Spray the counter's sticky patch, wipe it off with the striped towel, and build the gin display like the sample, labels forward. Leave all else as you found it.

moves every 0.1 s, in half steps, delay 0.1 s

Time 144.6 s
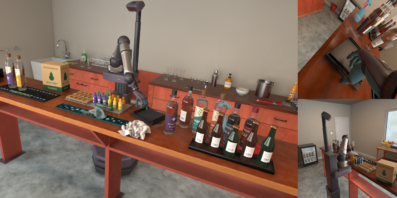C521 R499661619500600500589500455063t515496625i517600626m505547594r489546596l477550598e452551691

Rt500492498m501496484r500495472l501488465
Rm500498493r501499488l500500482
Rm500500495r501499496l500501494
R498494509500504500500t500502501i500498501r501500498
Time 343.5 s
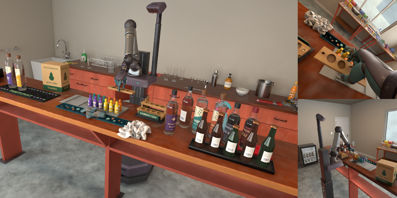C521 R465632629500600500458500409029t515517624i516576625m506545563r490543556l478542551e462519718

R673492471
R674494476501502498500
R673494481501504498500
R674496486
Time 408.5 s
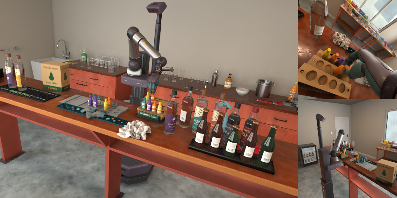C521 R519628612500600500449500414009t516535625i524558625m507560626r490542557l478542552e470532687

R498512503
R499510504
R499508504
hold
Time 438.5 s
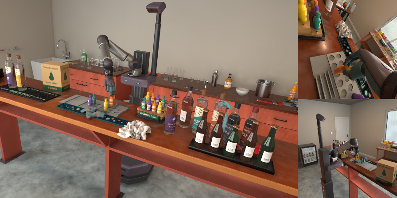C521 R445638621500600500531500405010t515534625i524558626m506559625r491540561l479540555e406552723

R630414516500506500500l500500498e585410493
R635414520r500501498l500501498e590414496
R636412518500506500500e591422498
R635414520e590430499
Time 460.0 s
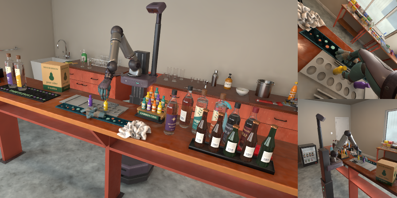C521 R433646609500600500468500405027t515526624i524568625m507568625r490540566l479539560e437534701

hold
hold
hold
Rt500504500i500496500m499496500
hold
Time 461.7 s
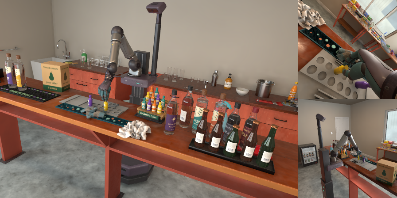C521 R433647610500600500468500405011t515533624i523558625m506559626r490540564l479539558e437534700

R511464495500498500500r500500497l501501498
R537448487500494500500l501501498
R564438480500490500500t500506498m500496498r500501498
R598430475500484500500t500507498i499497499r500501498l500501498e512488511
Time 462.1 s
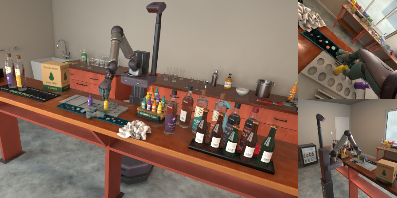C521 R435642608500600500469500405010t515533625i524558625m506559626r490540561l479540555e437532703

R619422473500482500500t501508498i499495499m499495498e517488507
R633416478500478500500t501509498r499501498l500501498e521486508
R638414485500478500500r499501498l500501498e525486506
R639412490500476500500m500495498
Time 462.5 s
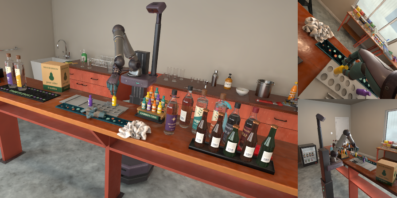C521 R454630604500600500479500402010t515533625i524558626m506558625r490541559l479541553e441530705

R641412494500476500500t500509497r500501498
R640414501500476500500
R640414509501478498500
R640416516501476498500e526490499
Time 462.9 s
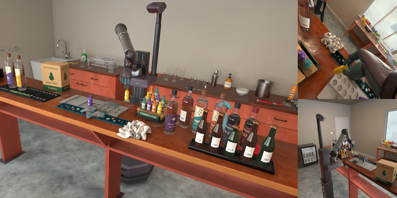C521 R477616602499600500493500400009t515533624i524558626m506558625r490542557l478542552e446527705

R641418521501476498500e524492498
R641426531498476499500e525494496
R643432538498476499500
R644442547500476500500
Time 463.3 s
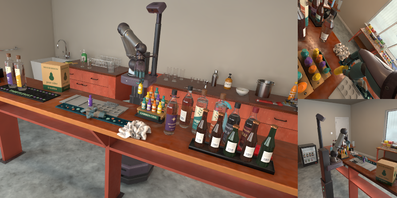C521 R501603606500600500506500400009t515533624i524557626m506558625r490542557l478542552e451526705

R645454552500474500500
R636486558500476500500
R622520557500478500500
R590564549500484500500e529508467
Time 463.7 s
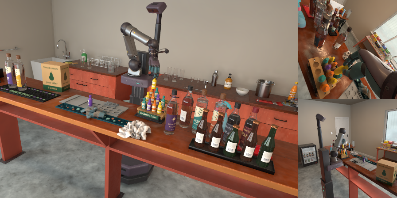C521 R524597614499600500520500402009t515533624i524557626m506558625r490542557l478542552e458525703

R560596537501488498500e524512461
R529602524e518514461
R514584515e515512469
R503550510e509508482
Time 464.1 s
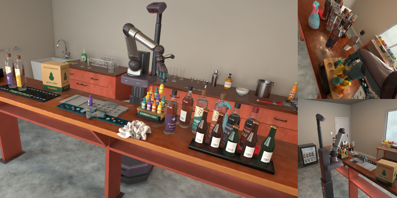C521 R535611619499600500526501403009t515533624i524557626m506558626r490542557l478542552e461527697

R500524507
hold
hold
hold
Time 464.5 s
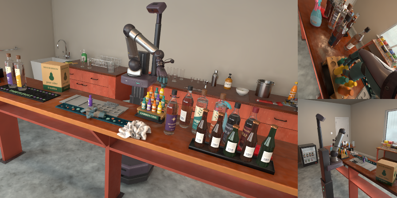C521 R535616620500600500526500404009t515533624i524557626m506558626r490542557l478542552e462527696

hold
hold
R498496503
R496496502
hold
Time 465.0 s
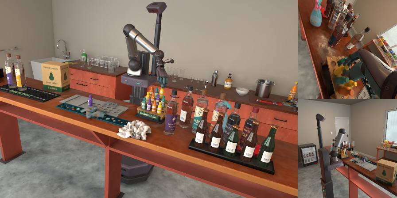C521 R535616620500600500526500404009t515533624i524557626m506558626r490542557l478542552e462527696

hold
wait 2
R500502503
R500508503
R500512503
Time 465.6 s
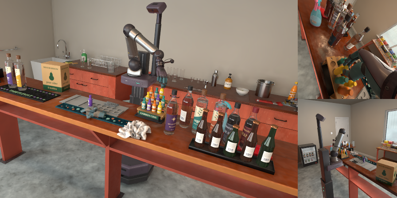C521 R535616619500600500526500404009t515533624i524557626m506558626r490542557l478542552e462528696

R500514503
R500512503
R500512503
R499512502
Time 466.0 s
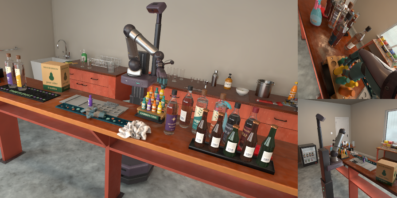C521 R535619619500600500526500404009t515533624i524557626m506558626r490542557l478542552e462528695

R499512502
R499512502
R498510503
R498510503
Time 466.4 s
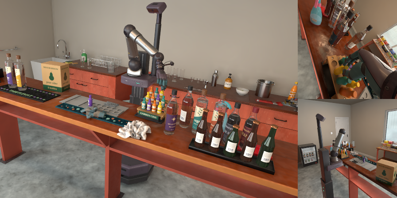C521 R535621619500600500526501404009t515533624i524557626m506558626r490542557l478542552e463529693

R498508503
hold
hold
hold
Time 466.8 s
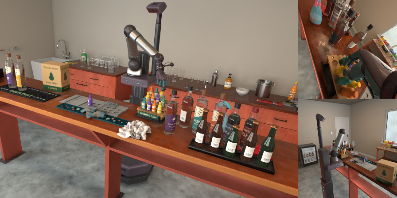C521 R535622619500600500526500404009t515533624i524557626m506558625r490542557l478542552e463529693

Rt501505499i499497499m500497499
R498496503t500501500i500499500m500499500
R495482504t500498500i500502500m500502500
R485464504498502499500t500497500i500504500m500504500
R458444504498508499500t500493500i500511500m500509500r500499501l500499501
R424436506498514499500t500493500i500510500m500509500r500500503l500498503e469474566
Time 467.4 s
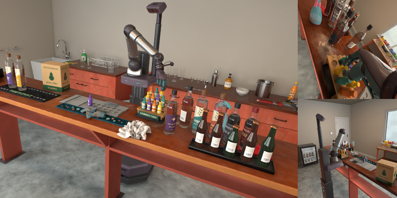C521 R534619619500600500526500403015t515531625i524560626m506561625r490542557l478542552e462527697

R381446507500522500500t500496500i500507500m500506500r500499504l500499503e466470584
R351468507500526500500l501498503e468472591
R332494508502530501500r500499506l501498503e478476588
R328514508500532500500i500499500l501498503e484482575
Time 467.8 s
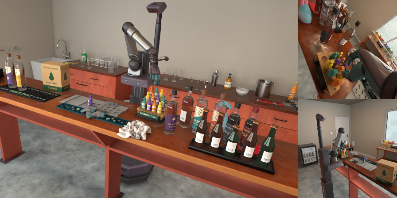C521 R515612620500600500514500401028t515525625i524569626m506568626r490541561l479539555e457522711

R327526509500532500500l500500502e489488562
R325532508500532500500r500500502l500500501e489492549
R325536508500532500500l500501501e487496535
R325538508500532503500e481500523
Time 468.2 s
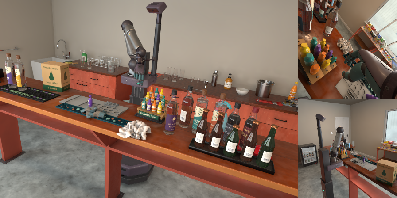C521 R487616620501600500496500400027t515525625i524568626m506568626r490540565l479538558e454521720

R327540509500532503500l500501501
R328540508499532502500
R328540508500532500500
R328540508500532500500
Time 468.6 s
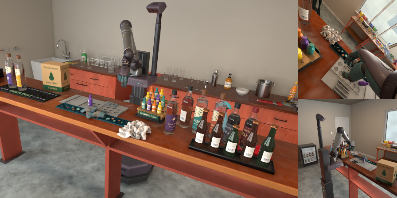C521 R459622621500600500478500402027t515525625i524568626m506568626r490540566l478539559e450522721

R328540508500532500500e448520489
R327540509499532502500e443524486
R328538508499532502500
R331540510499530502500
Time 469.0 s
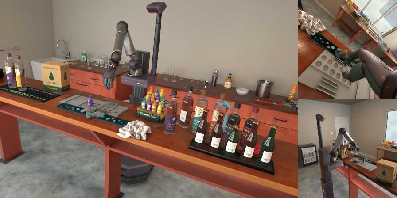C521 R430629622500600500461500408027t515525625i524568626m506568626r490540566l478539559e441525719

R345538508500528500500
R365538508500524500500
R406536506499518502500
R445536504
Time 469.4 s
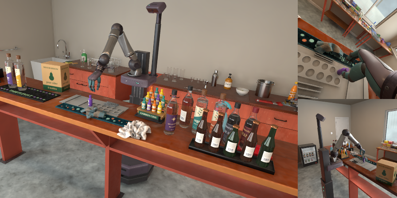C521 R405636623501600500447500415027t515525625i524568626m506568626r490540566l478539559e432531716

R478526503
R493514502502502501500
hold
hold
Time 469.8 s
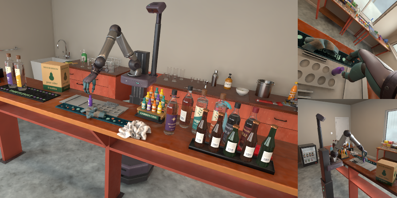C521 R400640623500600500444500417027t515525625i524568626m506568626r490540566l478539559e431532713

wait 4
R502498501
hold
hold
R503514502
R502528504e499508482
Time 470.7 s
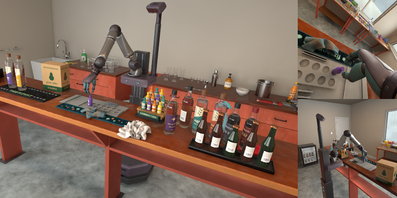C521 R401640623500600500444500417027t515525625i524568626m506568626r490540566l478539559e431532713

R502540504e500510473
R500538503e501510471
R500528503e504506478
Re502502487
